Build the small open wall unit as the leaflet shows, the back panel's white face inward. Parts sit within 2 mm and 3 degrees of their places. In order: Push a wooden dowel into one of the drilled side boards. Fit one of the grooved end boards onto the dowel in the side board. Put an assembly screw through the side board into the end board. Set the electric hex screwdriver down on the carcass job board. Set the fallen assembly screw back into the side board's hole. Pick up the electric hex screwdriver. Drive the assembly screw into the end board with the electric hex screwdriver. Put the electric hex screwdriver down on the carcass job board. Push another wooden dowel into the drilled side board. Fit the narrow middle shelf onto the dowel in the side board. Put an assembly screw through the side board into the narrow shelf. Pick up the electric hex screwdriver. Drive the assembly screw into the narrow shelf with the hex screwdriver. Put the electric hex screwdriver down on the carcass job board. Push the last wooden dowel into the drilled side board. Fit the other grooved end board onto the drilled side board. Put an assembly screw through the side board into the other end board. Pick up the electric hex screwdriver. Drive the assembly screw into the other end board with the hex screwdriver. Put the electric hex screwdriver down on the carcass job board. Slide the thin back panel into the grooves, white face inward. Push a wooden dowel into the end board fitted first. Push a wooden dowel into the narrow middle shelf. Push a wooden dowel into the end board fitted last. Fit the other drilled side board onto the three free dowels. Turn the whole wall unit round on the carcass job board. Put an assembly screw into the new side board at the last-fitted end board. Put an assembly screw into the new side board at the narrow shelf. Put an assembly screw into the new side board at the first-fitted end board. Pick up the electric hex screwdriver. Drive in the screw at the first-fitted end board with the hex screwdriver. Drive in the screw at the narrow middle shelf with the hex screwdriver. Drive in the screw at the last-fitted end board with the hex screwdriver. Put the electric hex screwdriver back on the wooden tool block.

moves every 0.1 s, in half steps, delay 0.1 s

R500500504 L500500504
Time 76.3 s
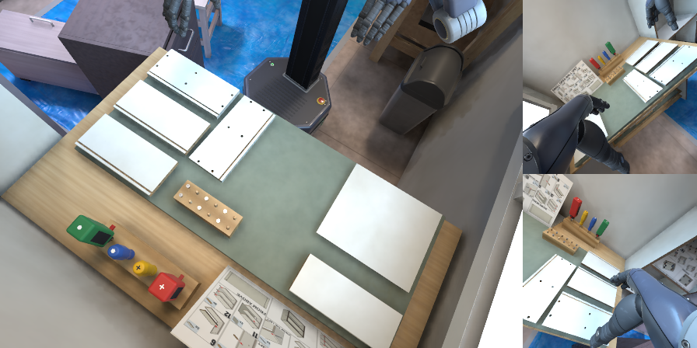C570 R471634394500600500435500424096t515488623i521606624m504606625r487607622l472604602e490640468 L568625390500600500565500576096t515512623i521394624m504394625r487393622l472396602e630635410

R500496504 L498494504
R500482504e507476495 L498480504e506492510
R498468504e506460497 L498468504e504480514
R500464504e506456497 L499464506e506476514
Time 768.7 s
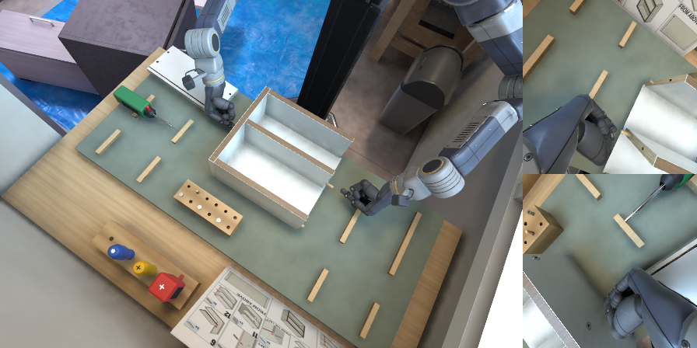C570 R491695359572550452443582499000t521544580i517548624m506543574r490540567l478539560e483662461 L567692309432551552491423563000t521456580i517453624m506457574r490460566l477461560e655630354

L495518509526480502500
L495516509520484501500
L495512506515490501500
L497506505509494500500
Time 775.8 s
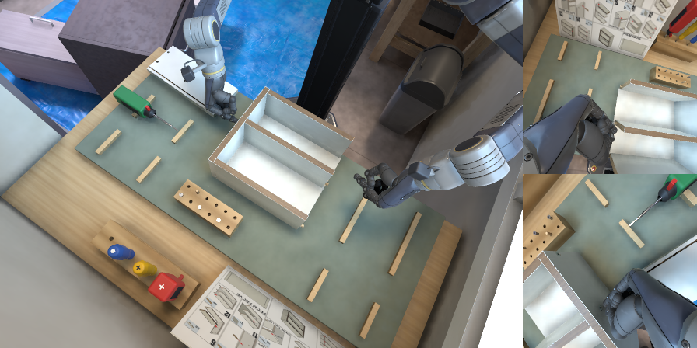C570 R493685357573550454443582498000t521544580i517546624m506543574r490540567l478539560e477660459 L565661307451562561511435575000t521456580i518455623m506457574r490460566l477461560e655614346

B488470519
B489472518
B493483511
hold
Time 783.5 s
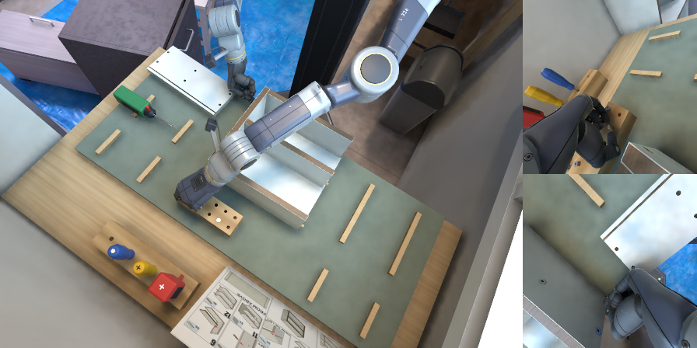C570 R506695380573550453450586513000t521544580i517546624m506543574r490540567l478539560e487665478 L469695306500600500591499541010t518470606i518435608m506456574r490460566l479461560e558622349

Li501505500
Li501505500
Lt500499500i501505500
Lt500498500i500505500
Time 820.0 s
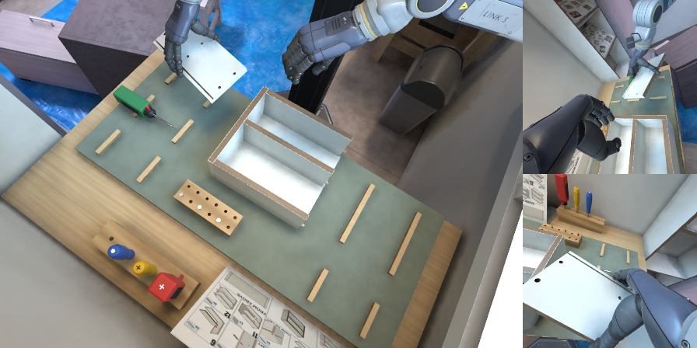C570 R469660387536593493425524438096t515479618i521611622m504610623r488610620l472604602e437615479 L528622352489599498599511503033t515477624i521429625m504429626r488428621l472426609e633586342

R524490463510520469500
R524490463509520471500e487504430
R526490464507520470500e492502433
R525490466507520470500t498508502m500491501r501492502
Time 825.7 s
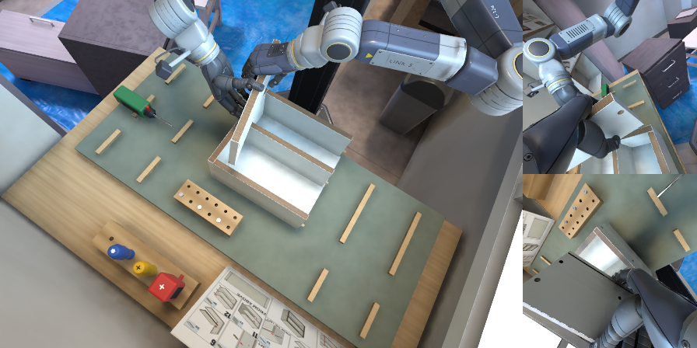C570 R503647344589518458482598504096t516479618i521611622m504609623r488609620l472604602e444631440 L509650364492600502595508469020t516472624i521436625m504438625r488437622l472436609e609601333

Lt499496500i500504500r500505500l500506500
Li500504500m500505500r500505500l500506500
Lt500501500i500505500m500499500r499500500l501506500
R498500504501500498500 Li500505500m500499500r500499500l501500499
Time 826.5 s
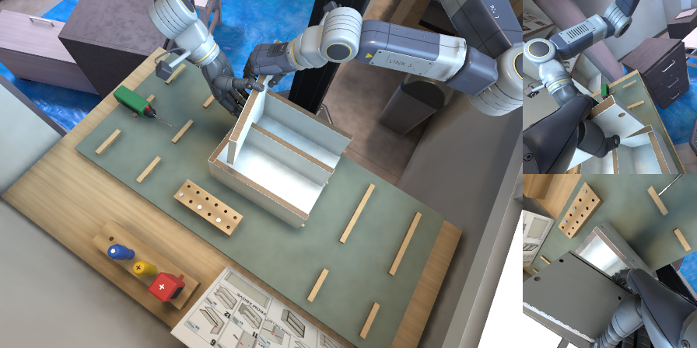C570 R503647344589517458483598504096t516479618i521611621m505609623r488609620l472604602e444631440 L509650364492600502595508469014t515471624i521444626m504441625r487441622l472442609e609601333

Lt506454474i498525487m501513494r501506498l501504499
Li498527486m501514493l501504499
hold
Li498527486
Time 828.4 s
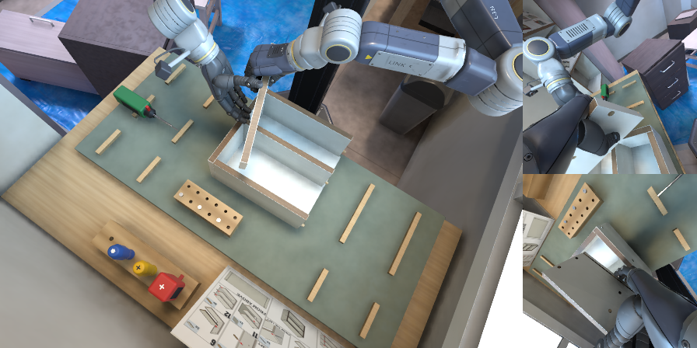C570 R503646344589517458483598505096t515472614i521621614m504622615r488623611l471618591e444631440 L509650365492600503595508469009t517467624i521443625m504444625r488445621l473446609e609602333

R485498512
R467496519
R449492528
R437490534
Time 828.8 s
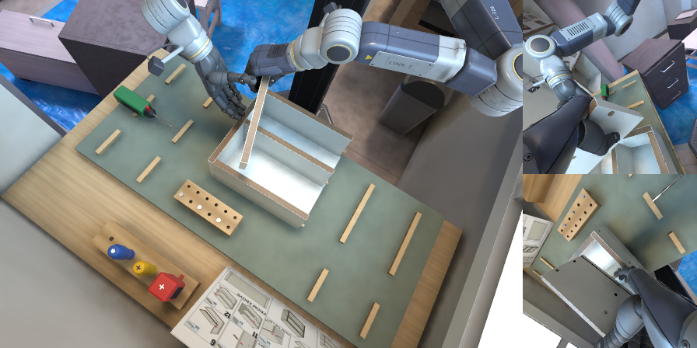C570 R496645347589517458483598505096t515472614i521621615m504622615r488623611l471618591e443631444 L509650365492600503595509469009t517467624i521443625m504444625r488445621l473446609e609602333

R437488534 Lt502456474r500503499l500501500
R444490529e489486517
R468496517
R490500506
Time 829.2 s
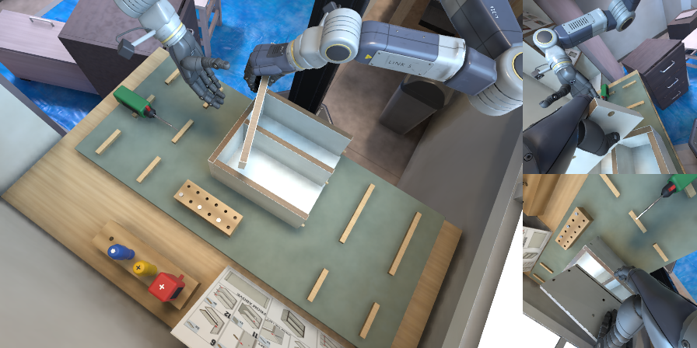C570 R485643353589517458483598504096t515472614i521621615m504622615r488623611l471618591e441630450 L509650365492600503595508469009t517467624i521443625m504444625r487445621l473446609e609602333

hold
hold
Ri500501500
Rt517512505i501504498m500502500 Lt501456474l501501500
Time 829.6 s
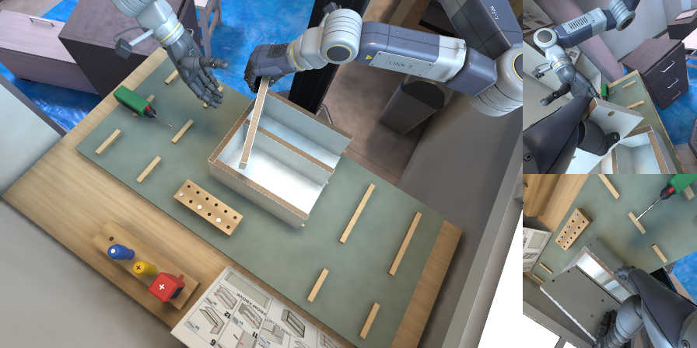C570 R485643352589517458483598505096t515472614i521621614m504622615r488623611l471618591e441629449 L509650364492600503595509469009t517467624i521443625m504444625r487445621l473446609e609602333

Rt546538505i502510494m500509499r499504499l499501500
Rt561568491i504513491m500522494r498509496l496502498
Rt545589470i504515487m500526488r496517490l492503496
Rt503590458i503510491m500517490r496517488l491503496
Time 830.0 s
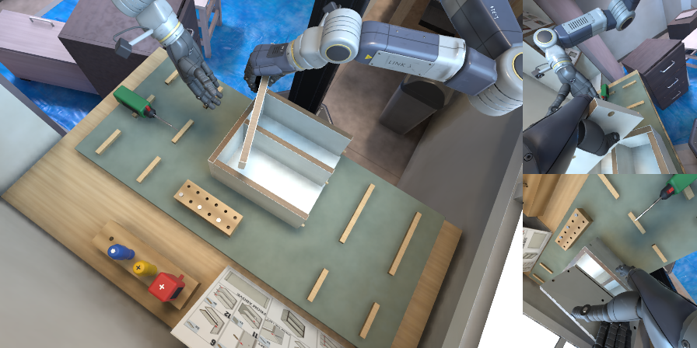C570 R485643352589517458483598505087t582538607i525636605m504645609r485634607l468619591e441630449 L509650365492600503595508469009t517467624i521443625m504444625r487445621l473446609e609602333

Rt478565466i502508492l493503496
Ri501503497m500503498r499502497
Rt487508498i497491509m500495506r500498502
Rt493487511i491462527m499454523r501474517l499495504
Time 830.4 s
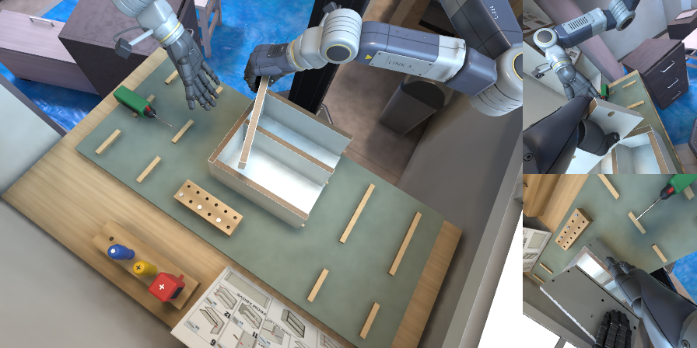C570 R485643352589517458483598505029t561602574i526640600m504651605r483643599l461620589e441630450 L509650365492600503595508469009t517467624i521443625m504444625r487445621l473446609e609602333

Rt488472515i491430528m500408506r503430517l505460516 Lt500456475l501502499
Rt477460508i495421514m502407466r506406481l513427497
Rt468457495i499449501m503445449r506430453l515432467
Rt477471493m502484466l504464458
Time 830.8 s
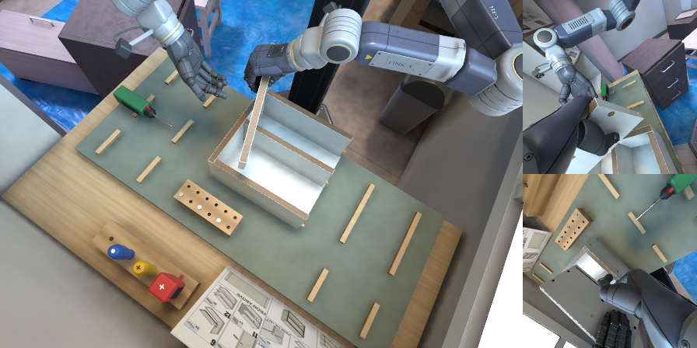C570 R485643352589517458483598505000t541569588i517560628m505550596r488553601l473558598e441630449 L509650365492600503595508469009t516467624i521443625m504444625r487445621l473447609e609602333

Rt486484494i500496499r501495481l505492473
Rt492494499m500499497r500499493l503499493
R497502505t497499499i500498499m500500499r500500495l501500496 L501498503
R486506513t499499499 L505492498498502499500
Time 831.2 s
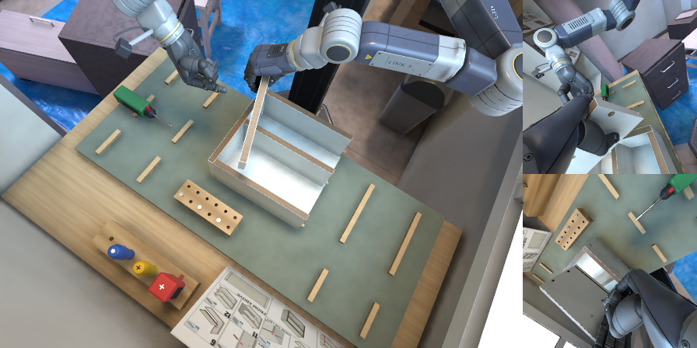C570 R485643352589517458483598505000t522545581i517549625m506543575r490540569l477538562e441630449 L509650365492600503595508469009t516467624i521443625m504444625r487445621l473447609e609602333

R477514522499500502500t499499499i500499500 L514486494496502500500
R474530532499500506500 L533486481493504501500
R481550540499500511500 L554492470493508501500
R504570540498502517500 L572498457491510500500e595510530
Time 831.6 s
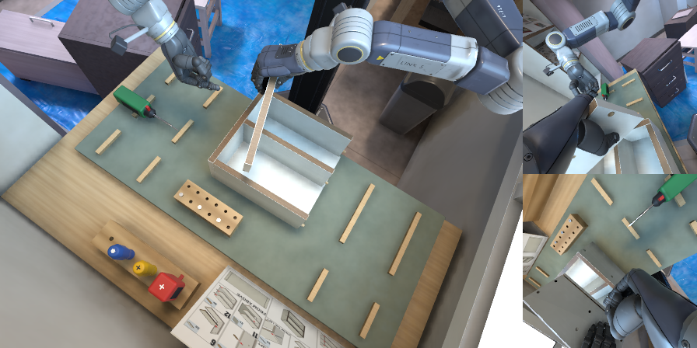C570 R480650359588521458479598504000t521544581i517548625m506544575r490540566l478539560e442633456 L517648360492600501593507465009t516467624i521443625m504444625r487445621l473447609e618602335

R525586538500502522500e516528533 L582504451488510501500e601514540
R538592536500502525500e518526530 L584508447488510501500e599522548
R540594535500504525500e524530526 L584510447491512500500e590524552
R541594533500504525500e527530521 L584512447491512500500e581522556
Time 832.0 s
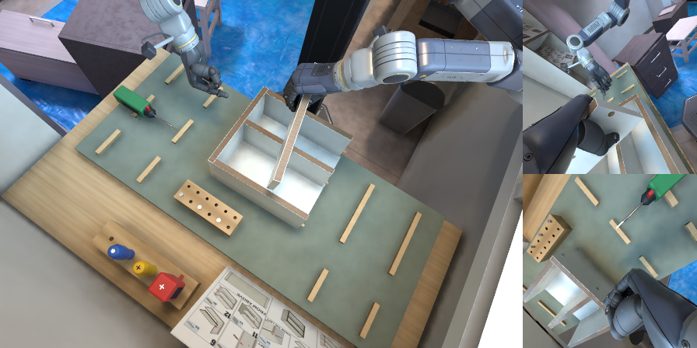C570 R487670366582536456462592504000t521544581i517548625m506544575r490540566l478539560e447640466 L536649347491599495590506457009t516467624i521443625m504444625r487445621l473447609e637606344

R542594531500502525500e526528516 L584512447489512499500e574520557
R542590524500502522500e525528504 L586510448489512499500e563518556
R538580513500502518500 L584510447489510499500e557518555
R529560504 L584512447489510499500e546512549
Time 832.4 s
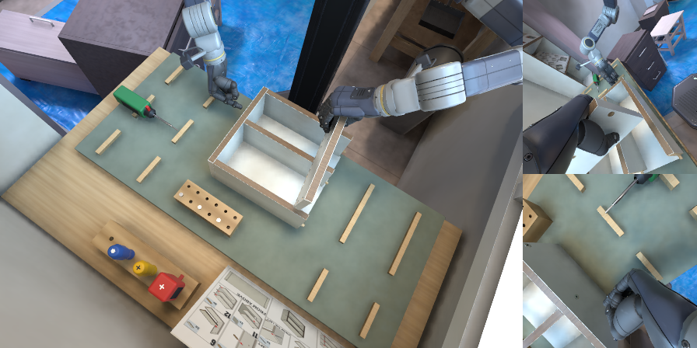C570 R496690370575548454447585504000t521544581i517548625m506544575r490540566l478539560e453646470 L556652335491599489586502449009t516467624i521443625m504444625r487445621l473447609e649609355

R519542499500500504500 L582514448489512499500t499456475m501513493r501502500e541512546
R509522500 L568526457489510499500e530516538
L552542471491508500500e521524534
L530566486493506501500r500504499e510536528
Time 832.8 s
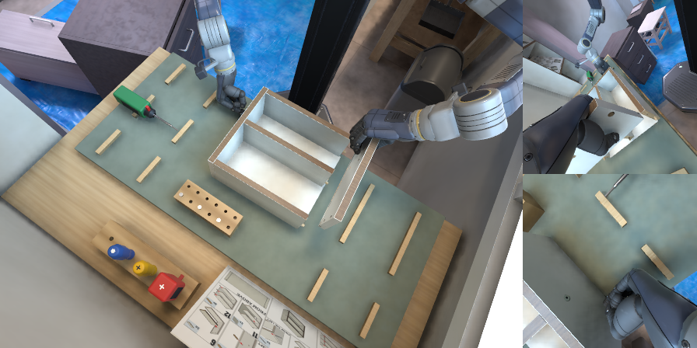C570 R499695370574550454446584504000t521544581i517548625m506544575r490540566l478539560e455648469 L571658325490598484582499443009t516467624i521443625m505444625r488444621l473446609e655612362

L510584498494506499500e501546523
L499590506494504499500e496548520
L494586508e495540518
L494574508497502501500e496534516
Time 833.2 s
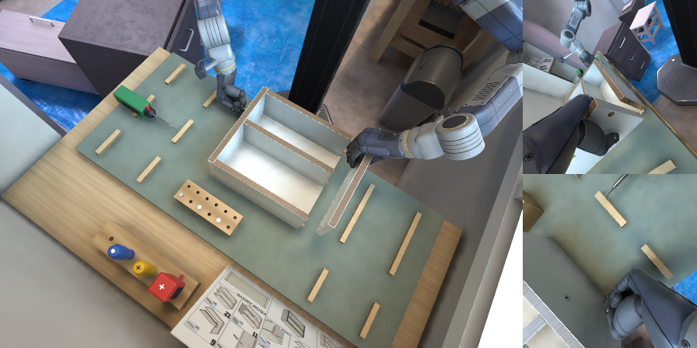C570 R499695370574550454446584504000t521544581i517548625m506544575r490540566l478539560e455648469 L573678325490598481580497441009t516468624i521443625m505444625r488445622l473446609e653622365

L494560511e494532515
L495548509e498528517
L496540507e497522514
L496530507497500501500e499516511
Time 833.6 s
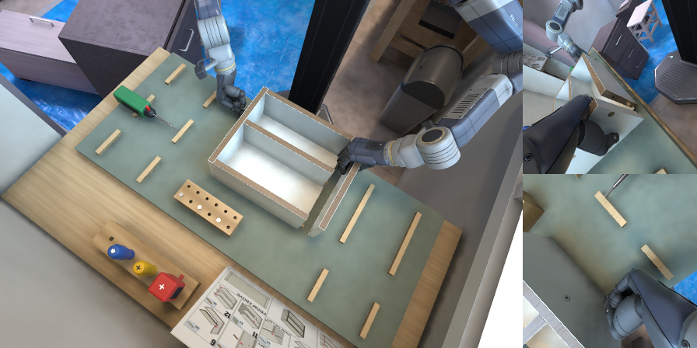C570 R499695370574550454446584504000t521544581i517548625m506544575r490540566l478539560e455648469 L572690326489598482580497440009t516468624i521443625m505444625r488445622l473446609e651627367

L495518504
L498508504
R498502504
L498498504497500501500
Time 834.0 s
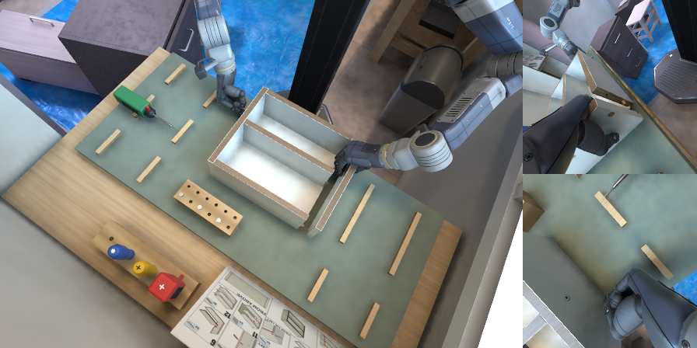C570 R499695370574550454446584504000t521544581i517548625m506544575r490540566l478539560e455648469 L572693326489598481580497440009t516468624i521443625m505444625r488445622l473446609e651629367

Lt499456475r501505498l502502499
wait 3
L499498502497500501500
hold
L499496502
hold
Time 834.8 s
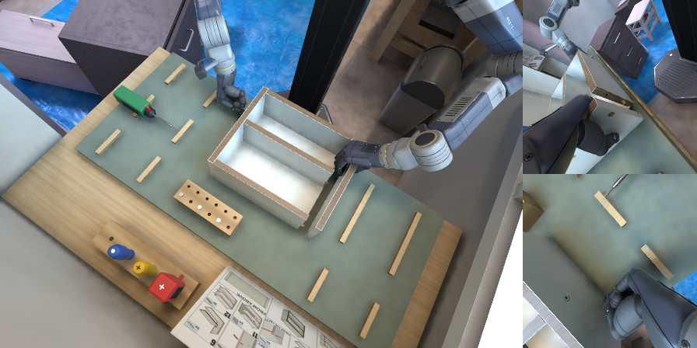C570 R499695370574550454446584504000t521544581i517548625m506544575r490540566l478539560e455648469 L571693326489598481580497440009t516468624i521443625m505444625r488445622l474446609e651629367

hold
hold
L498500504
L498502504500500500500
L496504503
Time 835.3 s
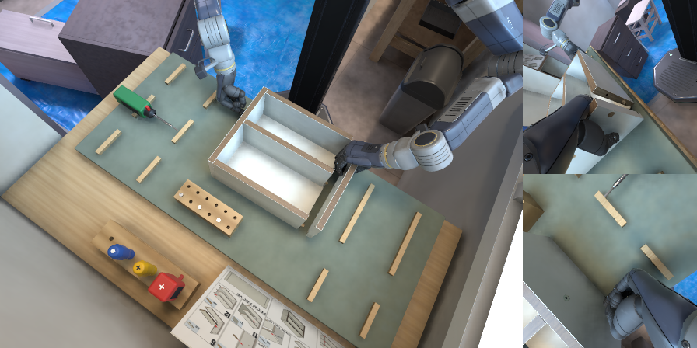C570 R499695370574550454446584504000t521544581i517548625m506544575r490540566l478539560e455648469 L571693326490598481580497440009t516468624i521443625m505444625r488445622l474446609e651629367

L496506503503500499500
L497506505504498497500
L497504505504498497500
L495504506504500497500
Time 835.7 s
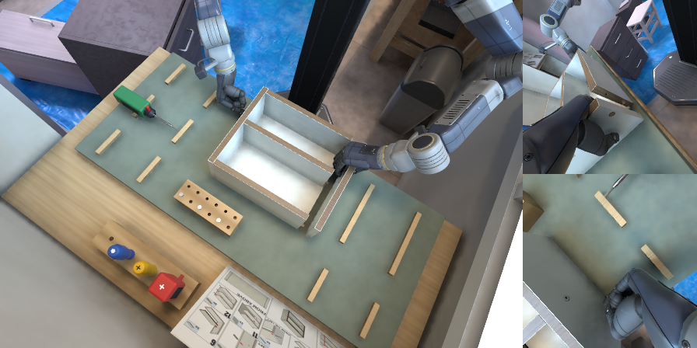C570 R499695370574550454446584504000t521544581i517548625m506544575r490540566l478539560e455648469 L571694327491598484580498440009t516468624i521443625m505444625r488445621l474446608e650629365

L495502506505500496500
L495500506505498496500r500504499l500501500
L495500506506498497500
L495500506506500497500
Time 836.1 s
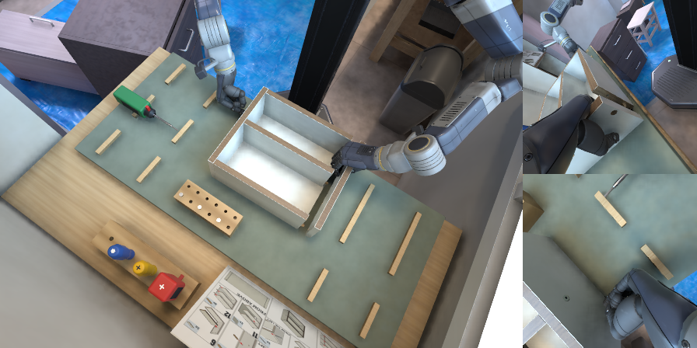C570 R499695370574550454446584504000t521544581i517548625m506544575r490540566l478539560e455648469 L570695327494599488581498441009t516468624i521443625m505444625r488445622l474446609e648629363

L495500506506500497500
L495500506505500496500r501505498l500502499
L497500505504500497500
L498500504
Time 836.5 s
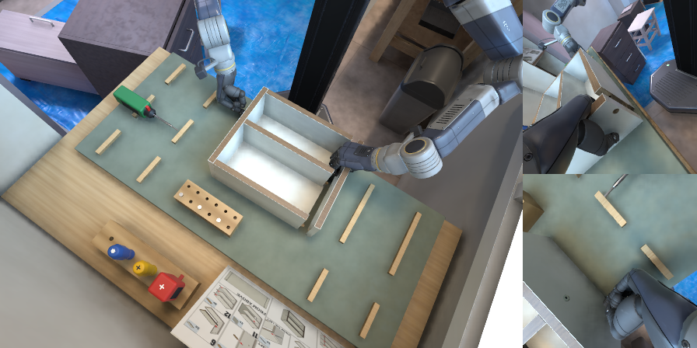C570 R499695370574550454446584504000t521544581i517548625m506544575r490540566l478539560e455648469 L569695328496600492581498441009t516468624i521443625m505444625r488445621l474447608e647628362

hold
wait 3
R499502502 L498500504
R502502501 L497502505500502500500
R504502500 L495502506
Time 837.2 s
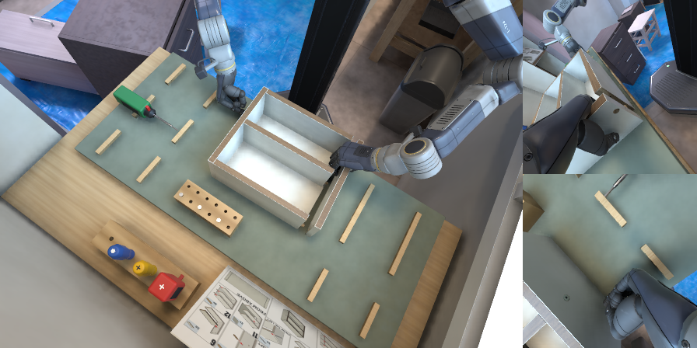C570 R499695370574550454446584504000t521544581i517548625m506544575r490540566l478539560e455649469 L569695328495600492580499440009t516467624i521443625m505444625r488445621l474447608e647629362

R504500500 L495502506500504500500
R504500500 L495502506m500512494l499500500
L496502507502502501500
R501502503
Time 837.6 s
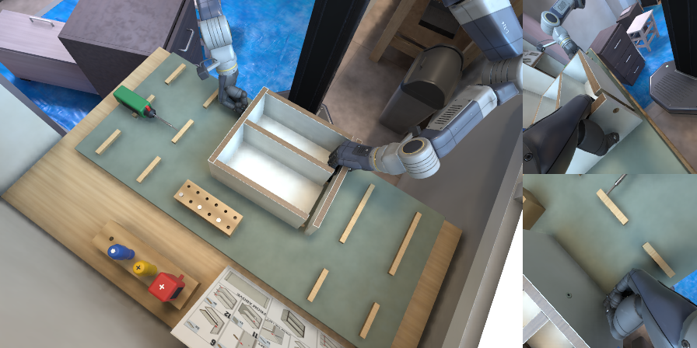C570 R500695369574550454446584504000t521544581i517548625m506544575r490540566l478539560e455649468 L568695329495600492579499439009t516467624i521443625m505444625r488446621l473447608e646629361

L498502504500502500500
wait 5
R497502501
hold
hold
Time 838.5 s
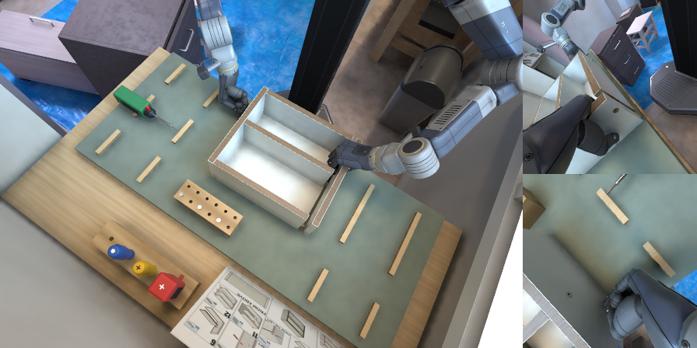C570 R501695369574550454446584504000t521544581i517548625m506544575r490540566l478539560e455649468 L568695329495600492579500439009t516467624i521443625m505444625r488446621l473447608e646629361

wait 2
R499502502 L495502504
hold
R502502501 L493502505500502500500
L493502505
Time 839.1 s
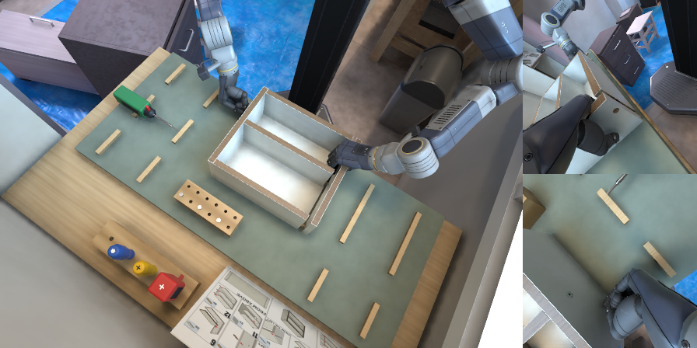C570 R501695369574550454446584504000t521544581i517548625m506544575r490540566l478539560e455649468 L568695329495600492579499439009t516467624i521443625m505444625r488446621l473447608e646629361

R500502500 L493500505502502501500
R500502500 L495500506
L495502506t498457476l500501500
R502502501 L493500505500502500500
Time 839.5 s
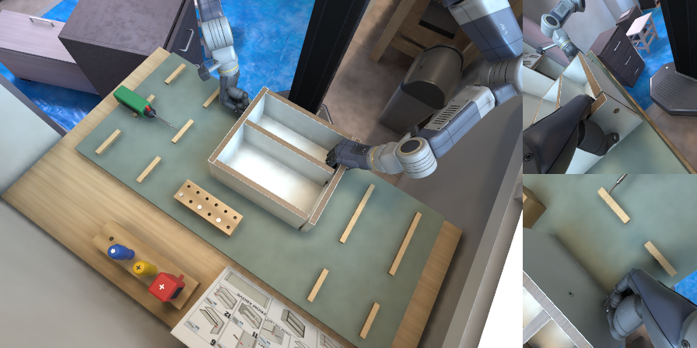C570 R501695369574550454446584504000t521544581i517548625m506544575r490540566l478539560e455649468 L567695330494600493579500438009t516468624i521443625m505444624r488446621l473447608e646629361

L493500505e499496497
Le501496498
hold
hold
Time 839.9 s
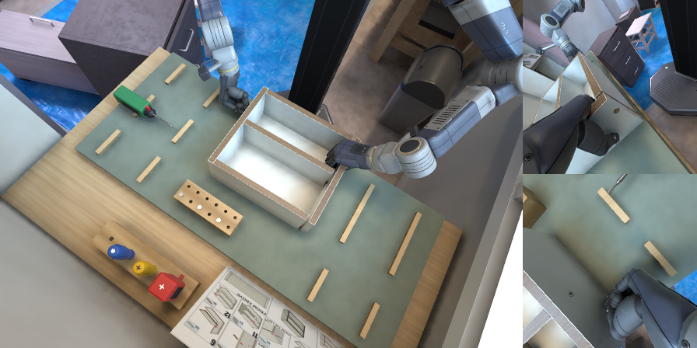C570 R501695369573550454445584504000t521544581i517548625m506544575r490540566l478539560e456649468 L567695330494600493578500438009t516468624i521443625m505444624r488446621l473447608e645629360

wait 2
R504502500 L489500508
L485500512
R510502498501500498500 L480500517
R514504499 L476500519t498455475m500509495r500503499
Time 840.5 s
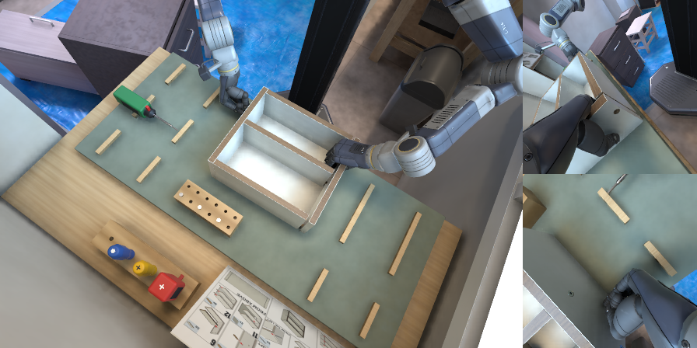C570 R501695369573551454445583505000t521544581i517548625m506544575r490540566l478539560e456649467 L566695331495600492579499438009t515470624i521445625m505446624r488447621l473447608e645629360

R519504499 L473500522
R522504496 L469498524t507451472i498523488m500509495r500504499
R527504496 L465498527
R531504496i500498499 L463498528
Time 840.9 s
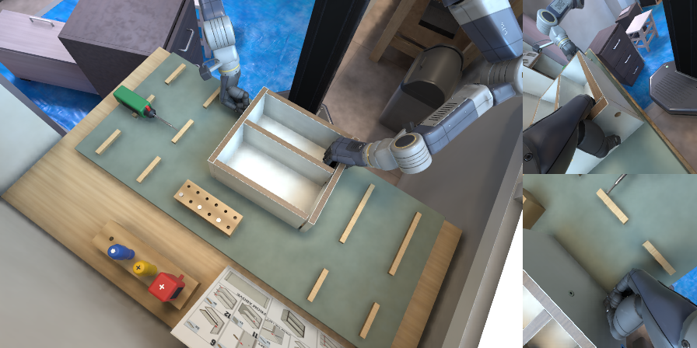C570 R501695369572552453444583506000t521544581i517549625m506544575r490540566l478539560e456650467 L565695331496600491579498439009t517474625i521449624m505450622r488451620l473447608e645629360

R534506495 L465498529i498519489m500505497r500502499
R537508495 Lr500502499
L471498525
R535506494i501496499 L475500521
